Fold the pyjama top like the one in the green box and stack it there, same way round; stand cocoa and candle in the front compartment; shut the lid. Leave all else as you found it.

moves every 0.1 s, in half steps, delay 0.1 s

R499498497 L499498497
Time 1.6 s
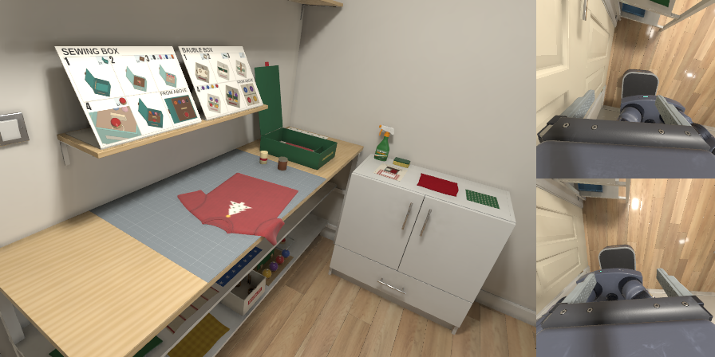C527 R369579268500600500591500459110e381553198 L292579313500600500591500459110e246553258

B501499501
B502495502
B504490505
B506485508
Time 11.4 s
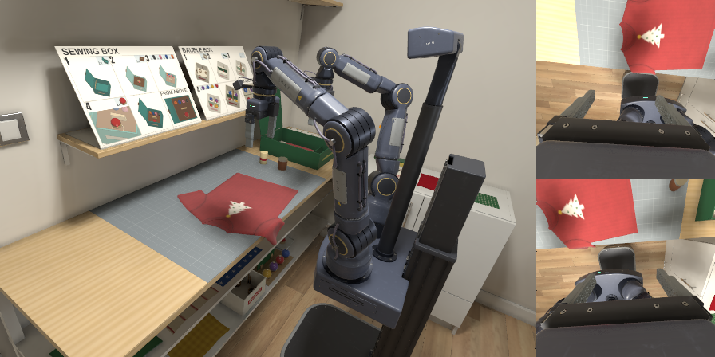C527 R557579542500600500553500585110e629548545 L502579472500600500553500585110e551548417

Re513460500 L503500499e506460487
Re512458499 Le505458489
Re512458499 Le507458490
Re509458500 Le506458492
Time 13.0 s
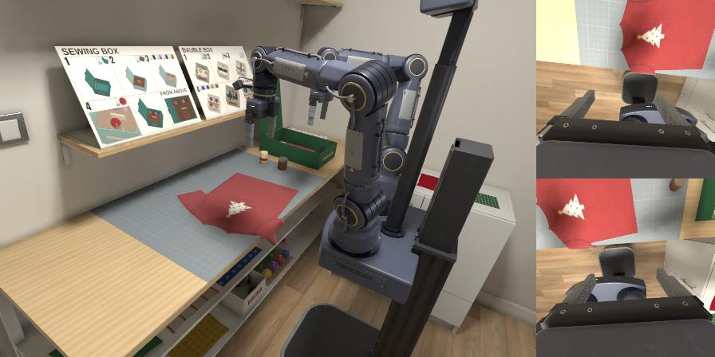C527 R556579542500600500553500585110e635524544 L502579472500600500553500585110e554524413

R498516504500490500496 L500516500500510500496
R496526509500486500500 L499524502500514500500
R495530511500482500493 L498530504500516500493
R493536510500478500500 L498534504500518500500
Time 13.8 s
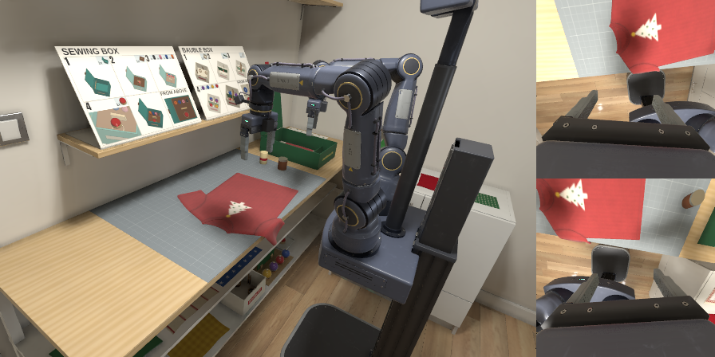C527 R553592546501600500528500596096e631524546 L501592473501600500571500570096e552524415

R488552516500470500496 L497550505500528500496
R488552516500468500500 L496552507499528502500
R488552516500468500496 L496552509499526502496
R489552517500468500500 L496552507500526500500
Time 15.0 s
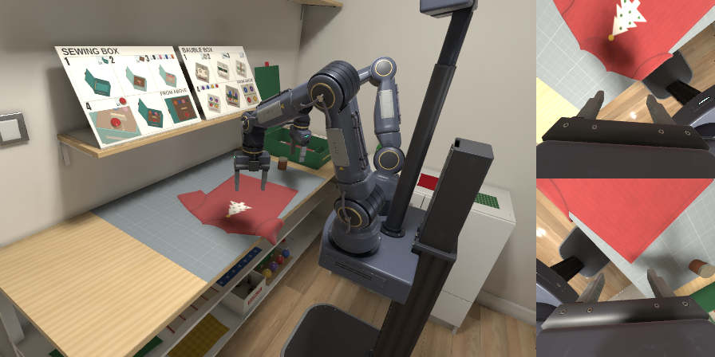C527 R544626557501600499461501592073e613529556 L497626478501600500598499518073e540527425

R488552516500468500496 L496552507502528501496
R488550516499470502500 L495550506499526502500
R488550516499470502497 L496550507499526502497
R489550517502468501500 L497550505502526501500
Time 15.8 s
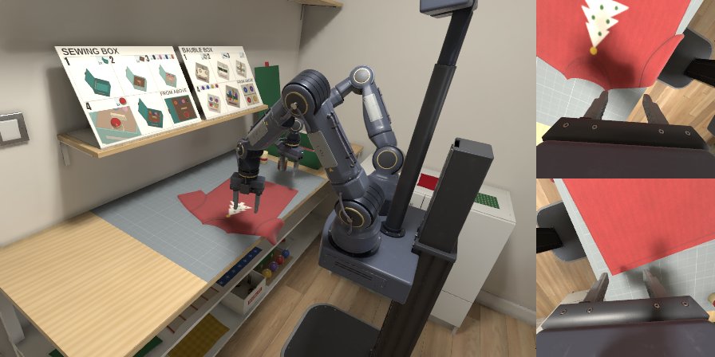C527 R538648564501600499424501565059e600540566 L495648481500600500598499478059e526534434

R491542513501474503500 L497542505500524500500
R492538512501478503500 L498536504502520501500
R493532510500480500496 L498532504502516501496
R494526508500484500500 L499526502499514502500
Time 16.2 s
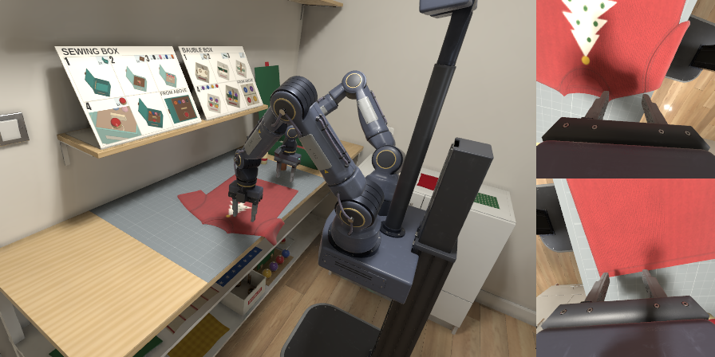C527 R536657567500600500413500550055e595546570 L494657482500600500593500463055e520538437

R495520506500488500500 L498520504499512502500
R498512504502492501500 L500512500
hold
hold
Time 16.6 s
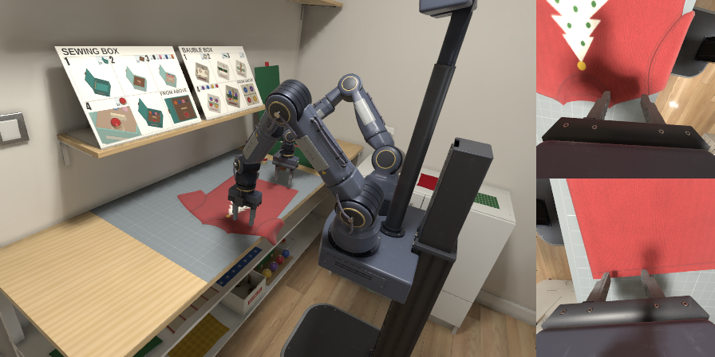C527 R534661569500600500410500543055e592549572 L493661483500600500590500457055e517541440

hold
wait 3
R504496497 L503496499
hold
hold
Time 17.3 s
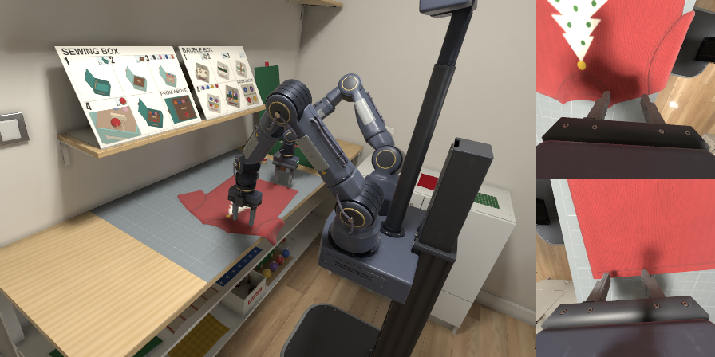C527 R535661568500600500410500543055e592549572 L493661483500600500590500457055e518541440

hold
R500500500
R497504501 L500504500
R497506501 L500508500
R497508501 L502510501
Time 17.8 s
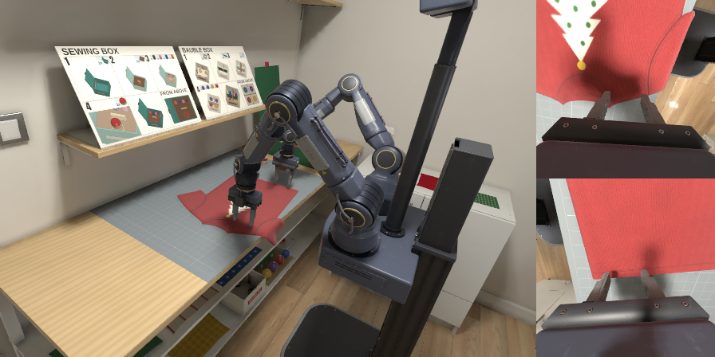C527 R534661569500600500410500543055e592549572 L493661483500600500590500457055e517541440

R497508501 L503510499
R497510501 L503510499
R497510501 L502510501
R498510499 L502510501
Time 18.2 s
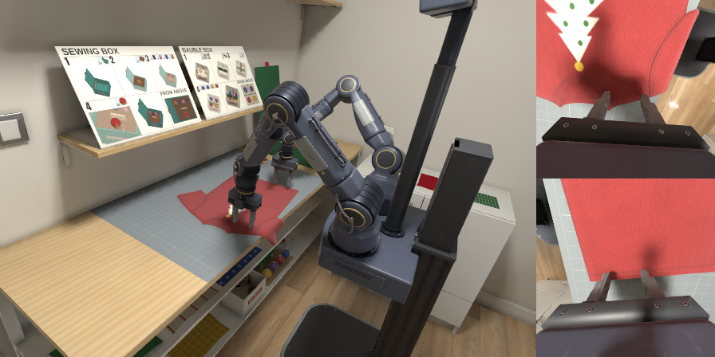C527 R533664569500600500410500543055e590551572 L494664483500600500590500457055e516542441

R498510499 L500508500
R498508499 L500508500
R498510499 L500510500
R500510500 L503512499501500498500
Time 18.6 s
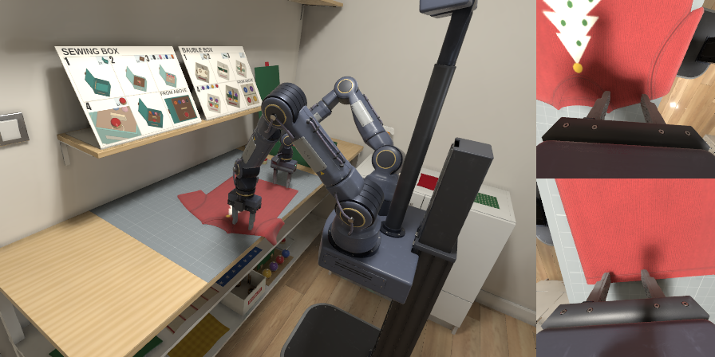C527 R533666569500600500410500543055e589552573 L493666483500600500590500457055e515543442

R500510500498500499500 L503512499
R501510498 L503510499
R503510499 L501510498
R503510499 L501510498
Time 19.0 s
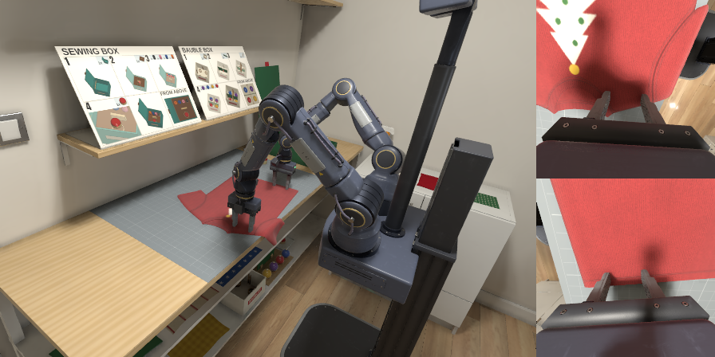C527 R532668569500600499410501543055e588554574 L493668483501600500590500457055e514545443

R503510499 L501510498
R501498498 L501498498
hold
hold
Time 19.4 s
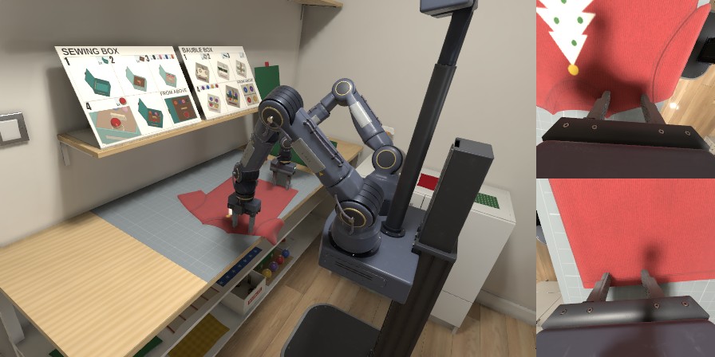C527 R532669569500600499410500543055e587554574 L493669483500600501590500457055e513546444

L503500499
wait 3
R502500501
R502502501 L501502498
R503504499
hold
L503504499
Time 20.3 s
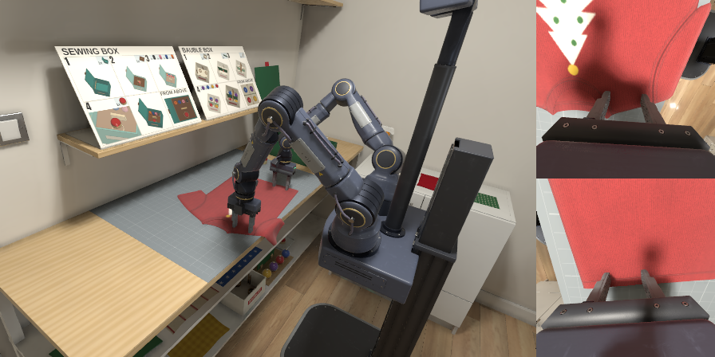C527 R532669569500600499410500543055e587554574 L493669483500600500590500457055e513546444

R503504499500500500493 L503504499500500500493
hold
hold
L501504498500500500504
hold
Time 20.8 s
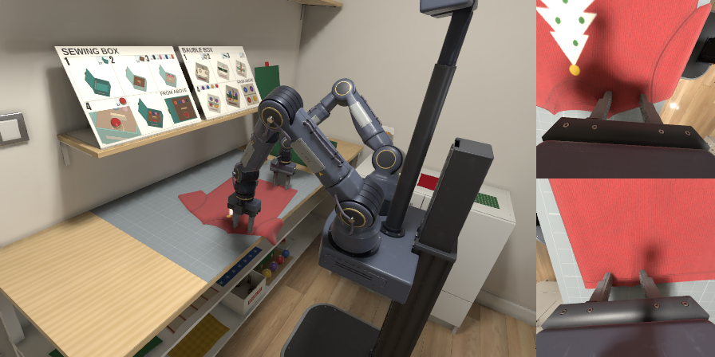C527 R532669569500600499410500543049e587554574 L493669483500600501590500457048e513546444

L501502498
R503504499500500500494 L501502498500500500494
L501504498
R503504499
hold
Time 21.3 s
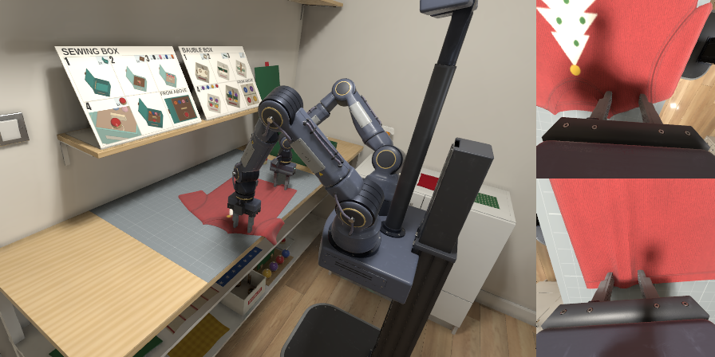C527 R532669569500600500410500543043e587554574 L493669483500600501590500457048e513546444

hold
hold
R503506499500500500495 L503502499498500499494
R503504499
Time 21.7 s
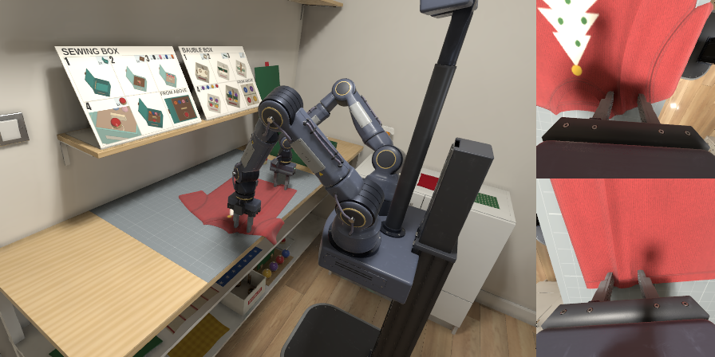C527 R532669569500600500410500543043e587554574 L493669483500600501590500457043e513546444

R503504499500500500494 L503504499500500500500
hold
R503504499500500500495 L501504498500500500495
hold
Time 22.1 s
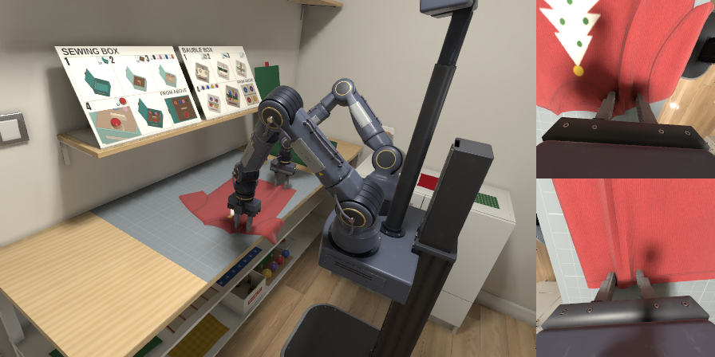C527 R532669569500600500410500543037e587554574 L493669483500600500590500457037e513546444

R503504499500500500493 L501502498500500500494
hold
R503504499500500500494 L503504499500500500494
hold
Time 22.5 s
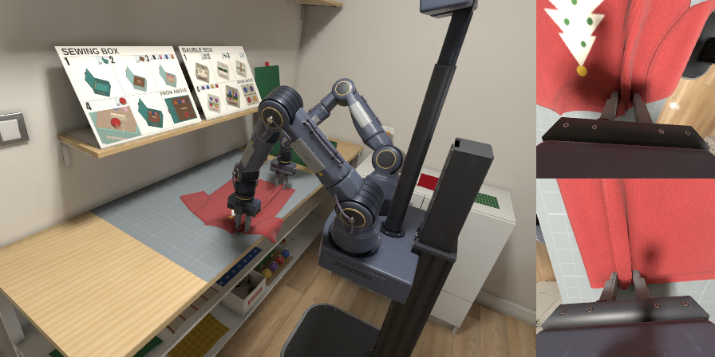C527 R532669569500600500410500543026e587554574 L493669483500600501590500457027e513546444

R503506499500500500494 L504504497500500500494
hold
R503504499500500500495 L501504498500500500494
hold
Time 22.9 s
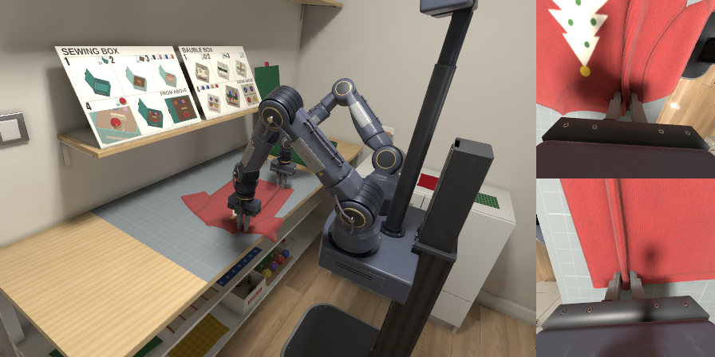C527 R532669569499600500410500543016e587554574 L493669483500600501590500457016e513546444

R503504499500500500496 L501504498498500499496
hold
hold
hold
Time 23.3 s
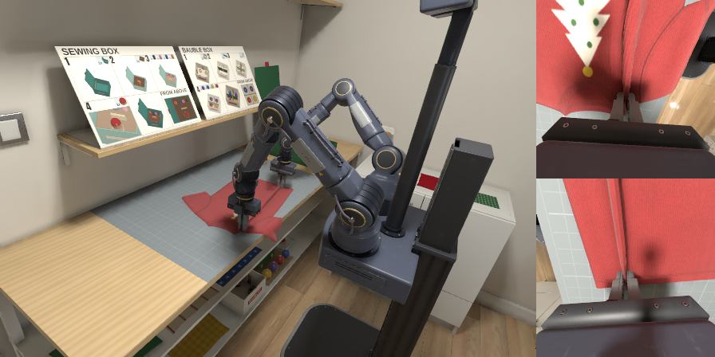C527 R532669569499600500410500543006e587554574 L493669483500600500590500457007e513546444

hold
L501502498
hold
R503506499 L501504498
hold
R503504499
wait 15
R503506499
hold
R503504499
hold
hold
hold
hold
hold
hold
hold
hold
hold
hold
hold
R503506499
hold
R503504499
hold
hold
hold
hold
hold
hold
hold
hold
hold
hold
R503506499
hold
R503504499
hold
hold
hold
R500498500 L501496498
R500490500 L500488500
R500482500501500498500 L497482501500498500500
R499474502 L497476501
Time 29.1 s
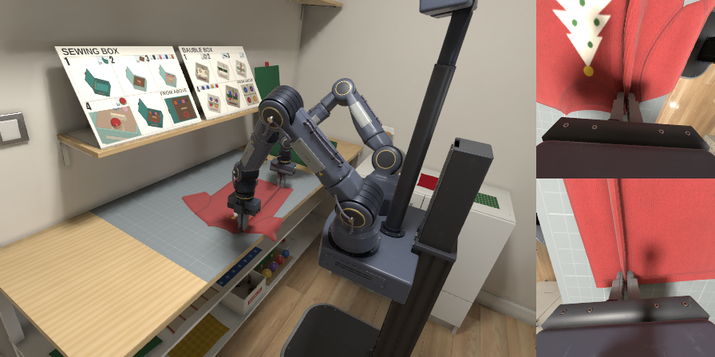C527 R532669569500600500410500543006e587554573 L493668483501600500590499457006e514545443

R496470503 L495470502
R496468503500498500500 L492466503
R495466502 L491466505
R494464504500500500500 L488464505
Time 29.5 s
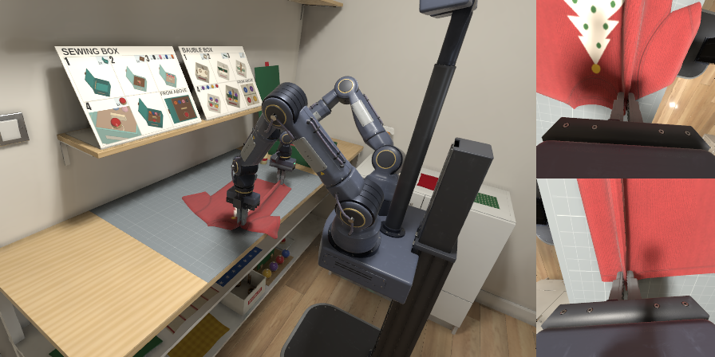C527 R532664570500600500410500543006e589552573 L492663484500600500590500457006e516543441

R493464505500502500500 L488464507
R491464505500504500500 L486464506502502501500
R491464505500504500500 L486466506
R491466505 L483466507499504502500
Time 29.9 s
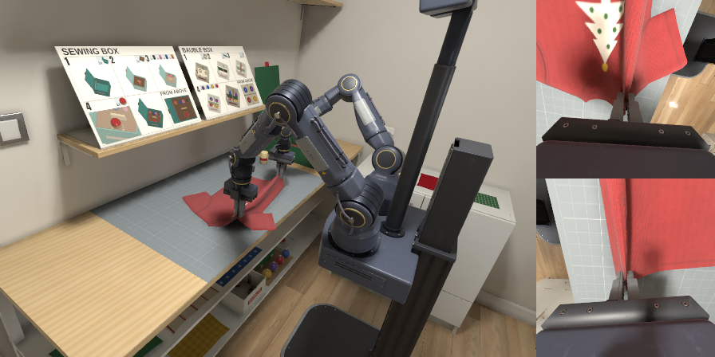C527 R530656571500600500410500543006e592549571 L489656485500600500590500457006e518541438

R491466505500502500500 L481466511
R490466506500504500500 L480466513500502500500
R488466505 L479466510500502500500
R488466505500502500500 L478466509500504500500
